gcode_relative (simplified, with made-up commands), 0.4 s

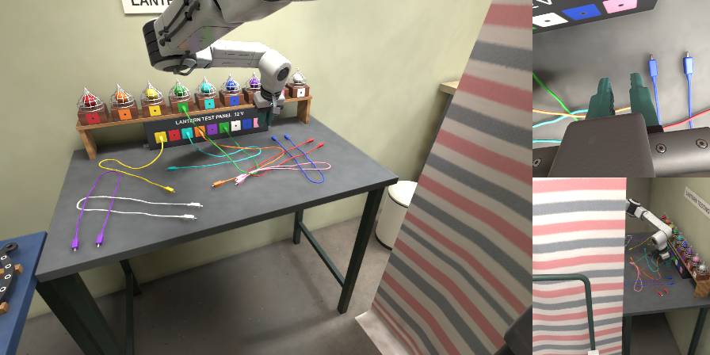R 845 -178 907, 38 0 -92, 0 -100 0, 22. Base. Camera -33 187 1309, 76 -33 -56, -39 -92 1

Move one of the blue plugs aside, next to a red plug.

G91 G1 X2.2 Y-37.4 Z-27.1 A0.0 B0.2 C0.0 S21.8
